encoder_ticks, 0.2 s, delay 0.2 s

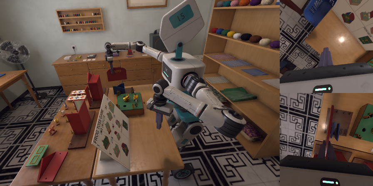R joints 115 44 -117 51 -71 94 0, 567 -444 232, 0 0 -100, -6 100 0, 7. L joints 111 87 -92 135 -76 102 -81, 290 341 194, 0 0 -100, 76 -64 0, 0. Torso joints 327. Base. Camera 450 860 759, -10 -84 -53, -99 15 -5
3353,2548,721,2626,1242,3122,2048,7,3312,3036,996,3580,1185,3212,1129,0,327,0,0,2048

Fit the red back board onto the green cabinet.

3366,2548,716,2665,1249,3117,2041,0,3313,3038,997,3580,1185,3212,1127,0,326,0,0,2048
